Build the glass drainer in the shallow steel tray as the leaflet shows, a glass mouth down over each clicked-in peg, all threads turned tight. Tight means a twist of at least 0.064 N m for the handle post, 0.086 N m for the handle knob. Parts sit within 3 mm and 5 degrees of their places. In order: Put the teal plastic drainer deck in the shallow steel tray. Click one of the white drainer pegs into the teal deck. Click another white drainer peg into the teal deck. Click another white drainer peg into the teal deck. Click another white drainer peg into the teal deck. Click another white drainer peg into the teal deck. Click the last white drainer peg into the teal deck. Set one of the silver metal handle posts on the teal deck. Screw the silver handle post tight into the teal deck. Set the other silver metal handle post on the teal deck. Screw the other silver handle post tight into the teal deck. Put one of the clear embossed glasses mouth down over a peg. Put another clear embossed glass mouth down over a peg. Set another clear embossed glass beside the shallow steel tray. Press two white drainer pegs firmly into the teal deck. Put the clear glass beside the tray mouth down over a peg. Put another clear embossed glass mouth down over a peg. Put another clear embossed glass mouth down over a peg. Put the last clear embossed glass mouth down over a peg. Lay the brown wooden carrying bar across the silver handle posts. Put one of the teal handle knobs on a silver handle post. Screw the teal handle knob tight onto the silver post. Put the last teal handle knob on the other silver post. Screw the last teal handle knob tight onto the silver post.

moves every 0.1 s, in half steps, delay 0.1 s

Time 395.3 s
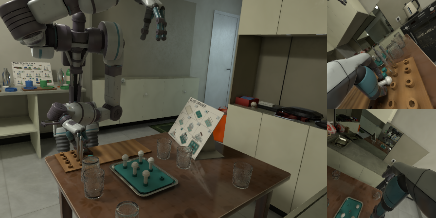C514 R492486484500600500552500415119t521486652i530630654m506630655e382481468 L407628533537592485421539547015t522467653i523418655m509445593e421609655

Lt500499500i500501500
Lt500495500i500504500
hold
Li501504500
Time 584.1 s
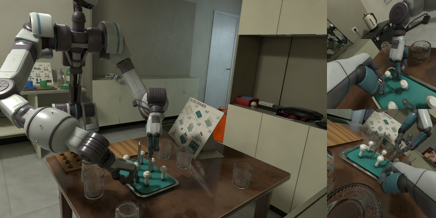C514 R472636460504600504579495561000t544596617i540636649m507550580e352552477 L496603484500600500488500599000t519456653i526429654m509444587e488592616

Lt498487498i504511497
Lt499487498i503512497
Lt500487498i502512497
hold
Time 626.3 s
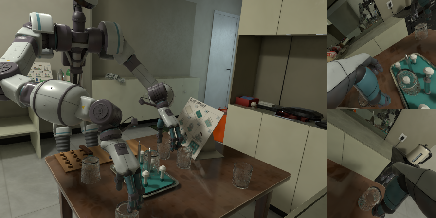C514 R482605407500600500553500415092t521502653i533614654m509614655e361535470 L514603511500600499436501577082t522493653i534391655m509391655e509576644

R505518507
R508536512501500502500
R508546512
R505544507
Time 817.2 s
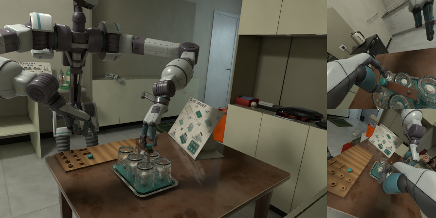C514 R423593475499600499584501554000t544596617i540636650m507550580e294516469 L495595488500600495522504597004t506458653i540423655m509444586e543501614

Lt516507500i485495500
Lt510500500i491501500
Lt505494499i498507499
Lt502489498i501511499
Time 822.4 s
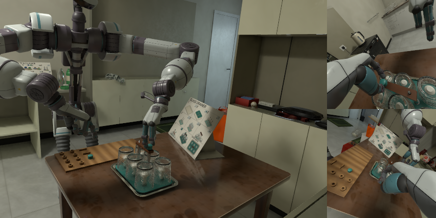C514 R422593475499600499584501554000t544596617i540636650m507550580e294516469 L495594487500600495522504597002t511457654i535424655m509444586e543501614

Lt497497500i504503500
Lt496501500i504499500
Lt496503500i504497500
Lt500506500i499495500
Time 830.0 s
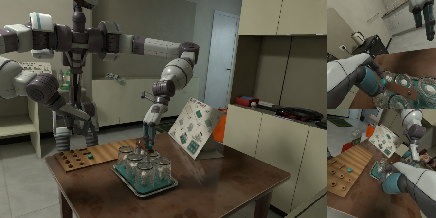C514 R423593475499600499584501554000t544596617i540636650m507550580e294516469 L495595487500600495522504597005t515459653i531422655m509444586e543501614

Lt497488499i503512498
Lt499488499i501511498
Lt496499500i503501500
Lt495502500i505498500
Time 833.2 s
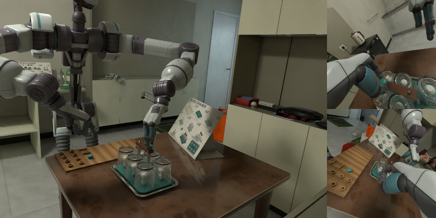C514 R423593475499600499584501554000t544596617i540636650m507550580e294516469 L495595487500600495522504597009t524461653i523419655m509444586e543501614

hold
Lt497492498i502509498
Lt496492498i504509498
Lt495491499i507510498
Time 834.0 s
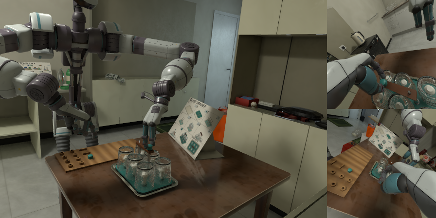C514 R423593475499600499584501554000t544596617i540636650m507550580e294516469 L495595488500600495522504597002t511457654i535424656m509444586e543501614

Lt496496500i503504500
Lt496499500i504501500
Lt495502500i504498500
Lt498503500i502497500
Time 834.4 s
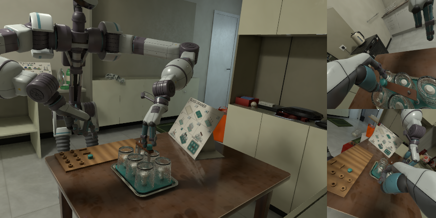C514 R423593475499600499584501554000t544596617i540636650m507550580e294516469 L495595488500600495522504597000t505455653i541426655m509444586e543501614

Lt505508500i495493500
Lt513509500i487491500
Lt518508500i483492500
Lt514504500i487497500
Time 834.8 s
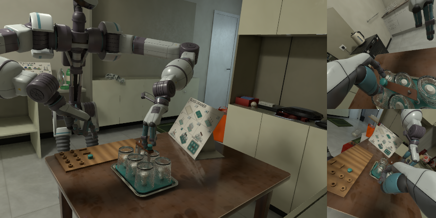C514 R423593475499600499584501554000t544596617i540636650m507550580e294516469 L495595487500600495522504597012t516463654i529417655m509444586e543501614

Lt508498499i494504499
Lt503492498i499509498
Lt501489498i501511498
Lt498492499
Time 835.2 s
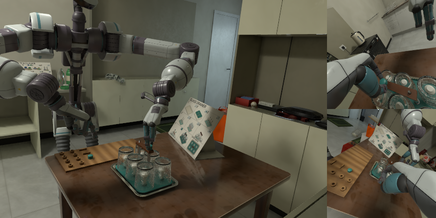C514 R423593475499600499584501554000t544596617i540636650m507550580e294516469 L495595487500600495522504597008t524461653i523420655m509444586e543501614

Li502509499
Lt496492498i504509498
Lt495491498i506510498
Lt494490498i507510497
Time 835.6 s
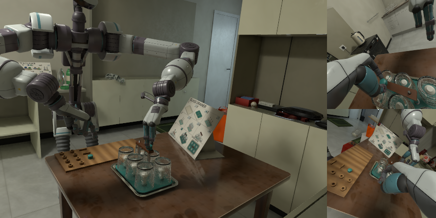C514 R423593475499600499584501554000t544596617i540636650m507550580e294516469 L495595487500600495522504597008t520460653i527421656m509444586e543501614

Lt494489499i506511498
Lt495488499i505512498
Lt497487499i503512498
Li501512497
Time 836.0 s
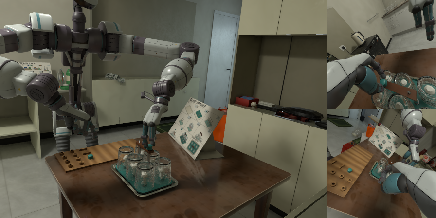C514 R422593475499600499584501554000t544596617i540636650m507550580e294516469 L495595488500600495522504597000t510456654i536425656m509444586e543501614

Lt496498500i503502500
Lt495502500i504499500
Lt496503500i503497500
Lt502506500i499494500
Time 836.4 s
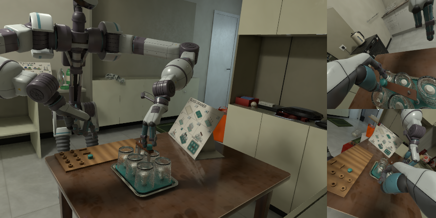C514 R423593475499600499584501554000t544596617i540636650m507550580e294517469 L495595488500600496522504597000t504455654i541426655m509444586e543501614

Lt511509500i491491500
Lt517510500i484492500
Lt517507500i485495500
Lt510500499i491501499
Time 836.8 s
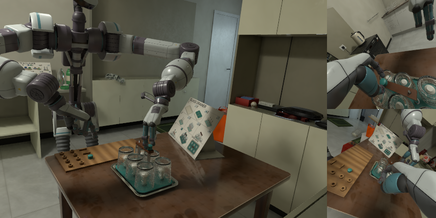C514 R423593475499600499584501554000t544596617i540636650m507550580e294516469 L495595488500600495522504597014t520465654i526417656m509444586e543501614

Lt504493499i497507499
Lt501489498i501511498
Lt499491498i502510498
Lt498492498
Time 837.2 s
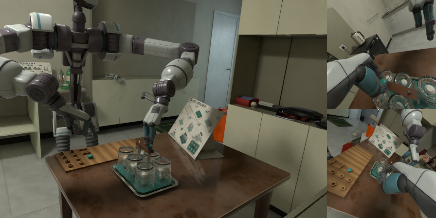C514 R423593475499600499584501554000t544596617i540636650m507550580e294516469 L495595487500600495522504597009t524461653i523420655m509444586e543501614

Lt497492498i503509498
Lt495491498i504510498
Lt494490499i506510498
Lt494489499i506511498
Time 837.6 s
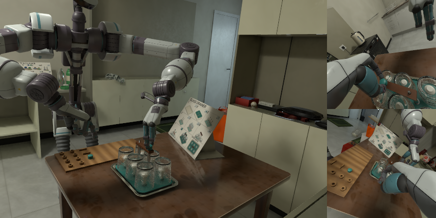C514 R423593475499600499584501554000t544596617i540636650m507550580e294516469 L495595487500600495522504597007t518460653i528421655m509444586e543501614

Lt495488499i506512498
Lt496488499i504512498
Lt498488499i502512498
Lt496497499i503503499
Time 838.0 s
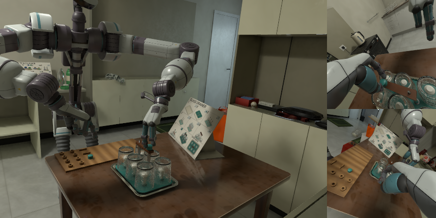C514 R422593475499600499584501554000t544596617i540636650m507550580e294516469 L495595488500600495522504597000t508455654i537426656m509444586e543501614

Lt496500499i504500499
Lt496502500i505498500
Lt499505500i501496500
Lt507508500i494492500
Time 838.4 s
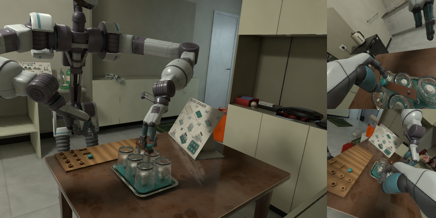C514 R423593475499600499584501554000t544596617i540636650m507550580e294516469 L495595487500600495522504597001t504456654i542425655m509444586e543501614

Lt515509500i486491500
Lt518508500i483493500
Lt513503500i488498500
Lt507496499i495505499
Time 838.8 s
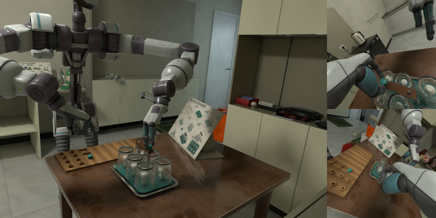C514 R423593475499600499584501554000t544596617i540636650m507550580e294516469 L495595488500600495522504597014t522465654i524416655m509444586e543501614

Lt502491499i500510499
Lt500490498i501511498
Lt498492498
Lt497492498i502509498
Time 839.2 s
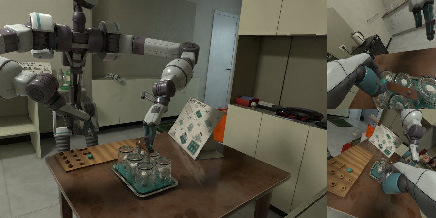C514 R423593475499600499584501554000t544596617i540636650m507550580e294516469 L495595487500600495522504597008t524461653i523420655m509444586e543501614

Lt495492498i504509498
Lt494491498i506510498
Lt494490499i507511498
Lt494489499i506511498
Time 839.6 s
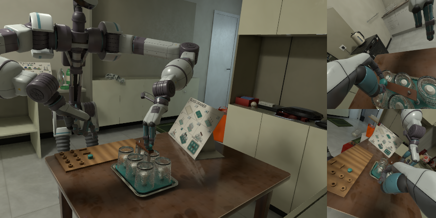C514 R423593475499600499584501554000t544596617i540636650m507550580e294516469 L495595487500600495522504597006t516460653i529421655m509444586e543501614

Lt496488499i505512498
Lt497487498i503512497
Li501511497
Lt496499500i504501500
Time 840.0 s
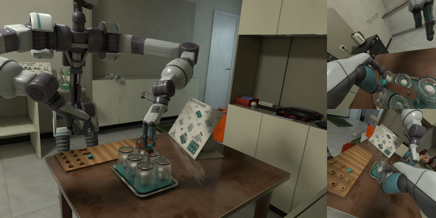C514 R422593475499600499584501554000t544596617i540636650m507550580e294516469 L495595488500600495522504597000t508454653i538427655m509444586e543501614

Lt495502500i505498500
Lt497504500i503496500
Lt503507500i497493500
Lt512509500i489491500
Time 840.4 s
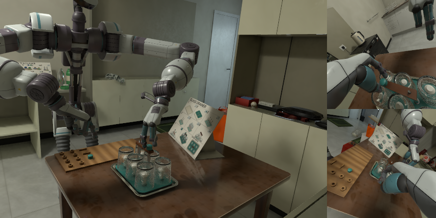C514 R423593475499600499584501554000t544596617i540636650m507550580e294516469 L495595487500600495522504597003t505457653i541423655m509444586e543501614

Lt517509500i483492500
Lt515505500i486497500
Lt509499499i492502499
Lt504493499i499508499
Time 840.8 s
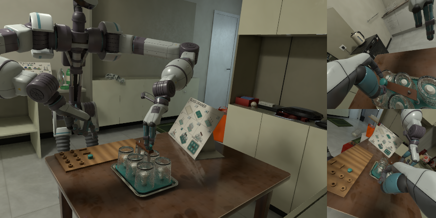C514 R423593475499600499584501554000t544596617i540636650m507550580e294516469 L495595487500600495522504597013t523464653i523417655m509444586e543501614

Lt501489498i501511498
Lt499491499
Lt498492499
Lt496492498i503509498
Lt495491498i505510498
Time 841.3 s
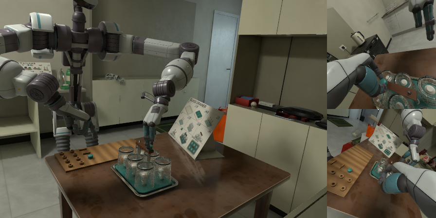C514 R423593475499600499584501554000t544596617i540636650m507550580e294516469 L495595487500600495522504597008t523461654i523420655m509444586e543501614

Lt494490498i507510498
Lt494489499i507512498
Lt495488499i506512498
Lt497488499i504512498
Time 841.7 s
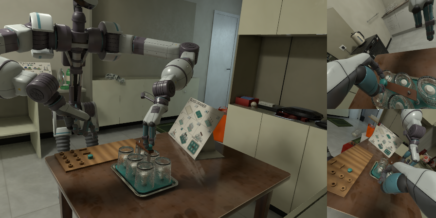C514 R423593475499600499584501554000t544596617i540636650m507550580e294516469 L495595487500600495522504597004t513458654i533423655m509444586e543501614

Lt499489499i502511498
Lt496498500i503502500
Lt495501500i504499500
Lt496503500i504497500
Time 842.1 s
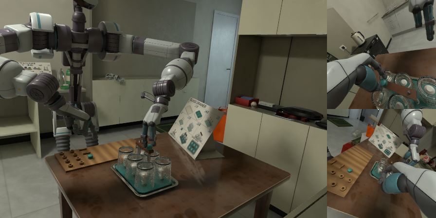C514 R423593475499600499584501554000t544596617i540636650m507550580e294516469 L495595488500600495522504597000t507454654i539428655m509444586e543501614

Lt501506500i500494500
Lt509509500i492491500
Lt516510500i485491500
Lt517507500i484494500
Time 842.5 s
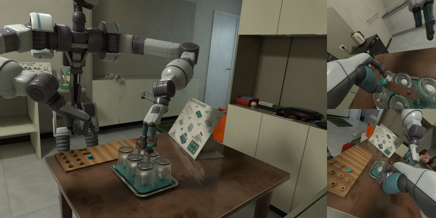C514 R423593475499600499584501554000t544596617i540636650m507550580e294516469 L495595487500600495522504597008t510460654i536420655m509444586e543501614

Lt512501499i490500499
Lt505495499i496506499
Lt501490498i500510498
Lt498491499i501510499
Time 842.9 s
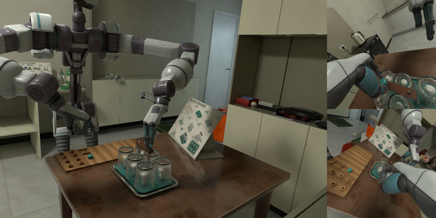C514 R423593475499600499584501554000t544596617i540636650m507550580e294516469 L495595487500600495522504597010t524462653i523419655m509444586e543501614

hold
Lt497493498i503509498
Lt496492498i504509498
Lt495491498i506510498
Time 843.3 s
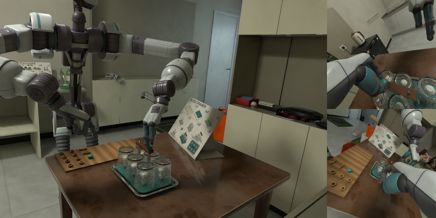C514 R422593475499600499584501554000t544596617i540636650m507550580e294516469 L495595487500600495522504597008t522460653i525421655m509444586e543501614

Lt494490499i506510498
Lt494488499i506511498
Lt496488499i505512498
Lt498488498
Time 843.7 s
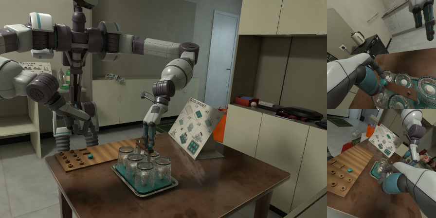C514 R423593475499600499584501554000t544596617i540636650m507550580e294516469 L495595488500600495522504597003t512457654i534424656m509444586e543501614

Lt496497499i504503499
Lt496500500i504500500
Lt495502500i505498500
Lt498504500i502496500
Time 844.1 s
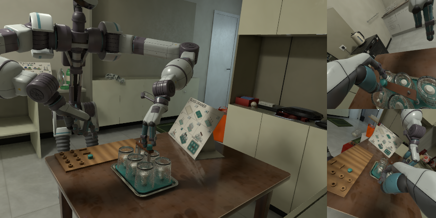C514 R423593475499600499584501554000t544596617i540636650m507550580e294516469 L495595488500600495522504597000t506455653i540427655m509444586e543501614

Lt505507500i495493500
Lt513509500i487491500
Lt518508500i483493500
Lt514504500i487497500
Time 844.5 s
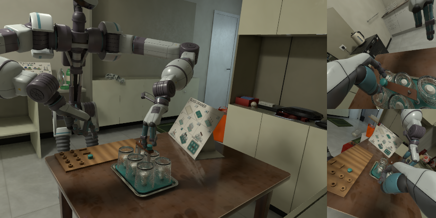C514 R423593475499600499584501554000t544596617i540636650m507550580e294516469 L495595487500600495522504597011t514462654i533418655m509444586e543501614

Lt508498499i494503499
Lt502492499i499509499
Lt501489498i501511498
Lt498492499
